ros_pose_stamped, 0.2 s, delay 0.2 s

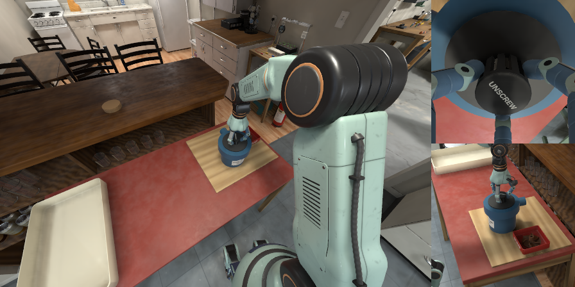R 506 43 186, 0 0 -100, -95 -30 0, 43, tips 0 -29 146, 25 15 146, -25 14 146. Base. Camera 48 201 731, 62 -8 -78, -13 -99 0
pose: {position: {x: 0.5057, y: 0.0427, z: 0.1858}, orientation: {x: -0.807, y: 0.591, z: 0.003, w: 0.001}}
gripper: {position: 0.0428}
thumb: {thumb_x: 0.0000, thumb_y: -0.0294, thumb_z: 0.1460}
index: {index_x: 0.0255, index_y: 0.0150, index_z: 0.1460}
middle: {middle_x: -0.0255, middle_y: 0.0144, middle_z: 0.1461}
base: {forward: 0.0000, left: 0.0000, turn_left: 0.000}

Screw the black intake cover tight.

pose: {position: {x: 0.5060, y: 0.0428, z: 0.1879}, orientation: {x: -0.856, y: 0.517, z: 0.000, w: 0.005}}
gripper: {position: 0.0557}
thumb: {thumb_x: 0.0000, thumb_y: -0.0371, thumb_z: 0.1466}
index: {index_x: 0.0320, index_y: 0.0183, index_z: 0.1466}
middle: {middle_x: -0.0321, middle_y: 0.0186, middle_z: 0.1467}
base: {forward: 0.0001, left: 0.0000, turn_left: 0.000}
